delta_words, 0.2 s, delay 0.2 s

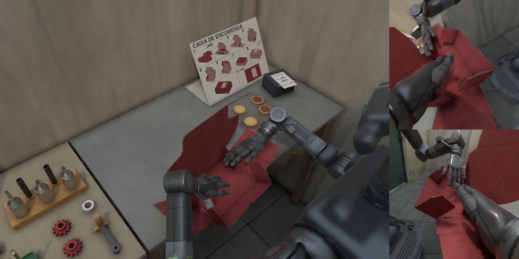R 212 959 752, -11 84 -53, -88 -33 -35, 30, tips 56 104 74, 27 143 97, 4 153 102, -17 145 97, -39 123 85. L 42 949 590, 2 100 -6, -69 -2 -72, 26, tips 56 -104 74, 27 -143 96, 3 -146 110, -17 -145 97, -40 -123 85. Base. Camera 1838, 0 71 71, 100 0 0

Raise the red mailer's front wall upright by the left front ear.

R down 5 tipnear 1 tipright 2 close 1i500500501m500501499r500500499l497494506 L right 8 up 15 near 37 tipaway 9 cw 5 tipright 14 open 4t500500500i500500501m501492492r500500500l500500500 B500500500
